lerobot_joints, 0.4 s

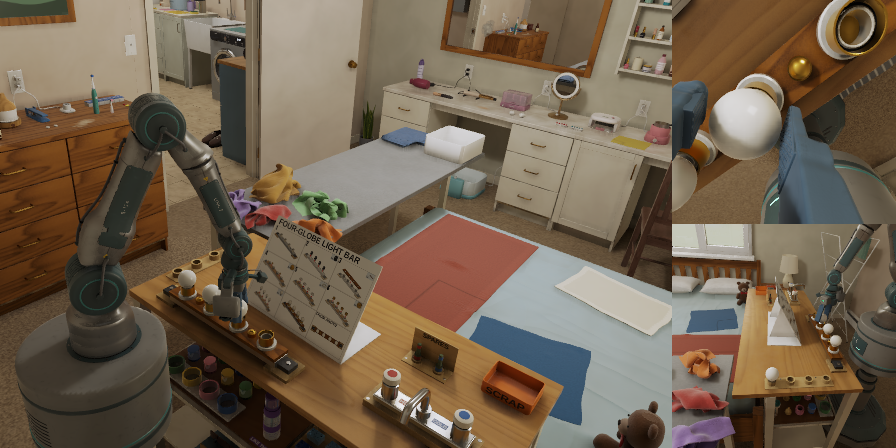R joints 23 19 140 1 21 -149, 347 -132 904, 1 1 -100, -82 -57 -1, 65. Torso joints 187. Base. Camera -485 -1060 1863, 72 52 -46, 62 -78 7
{"j1.pos": 22.9, "j2.pos": 18.8, "j3.pos": 139.9, "j4.pos": 1.1, "j5.pos": 21.0, "j6.pos": -149.0, "grip.pos": 72, "t1.pos": 186.6, "forward.pos": 0.0, "left.pos": 0.0, "turn_left.pos": 0.0}

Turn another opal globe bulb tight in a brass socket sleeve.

{"j1.pos": 23.1, "j2.pos": 19.7, "j3.pos": 138.3, "j4.pos": 0.5, "j5.pos": 22.0, "j6.pos": -167.8, "grip.pos": 56, "t1.pos": 186.6, "forward.pos": 0.0, "left.pos": 0.0, "turn_left.pos": 0.0}
